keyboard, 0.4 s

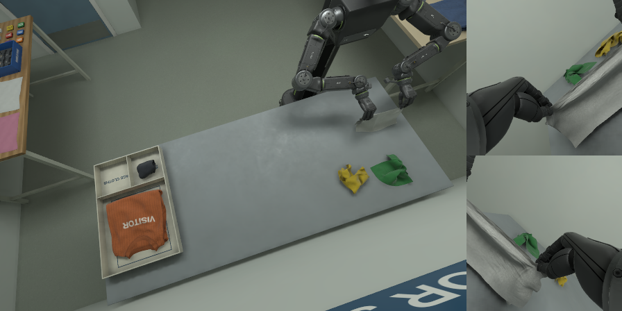R 674 1063 604, 18 88 -44, 34 -47 -81, 0, tips 12 35 104, 19 41 105, 4 43 106, -10 38 103, -23 40 92. L 869 1063 667, 10 88 -46, -19 47 86, 0, tips 14 -35 104, 18 -45 106, 3 -38 105, -10 -38 102, -23 -40 92. Base. Camera 1187, -6 93 35, 100 7 0

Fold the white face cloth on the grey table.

R> d12 r16 s34 k1 L> d11 r16 s34 k1 l1
